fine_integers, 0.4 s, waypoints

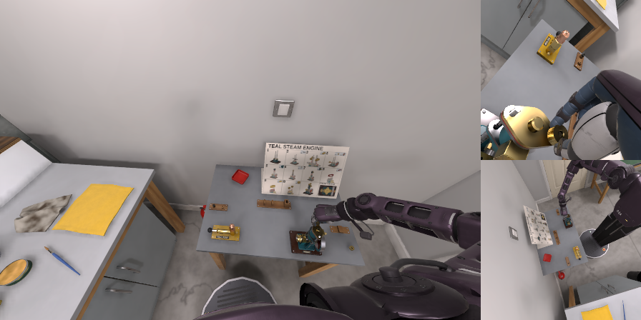R 301 -353 190, 0 0 -100, 38 93 0, 0, tips 0 30 102, 15 47 104, 6 37 56, -8 34 50, -18 33 45. Base. Camera 125 -18 829, 66 -11 -75, -17 -99 0
30091,-35285,19011,6035,30824,-36,0,44,2980,10243,1471,4694,10397,554,3722,5570,-826,3395,5014,-1752,3317,4537,0,0,0

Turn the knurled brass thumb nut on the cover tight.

30222,-35379,19129,16052,26925,2,0,1313,3518,10238,1394,4519,10327,554,3723,5370,-846,3494,4783,-1770,3427,4373,3,-2,-1
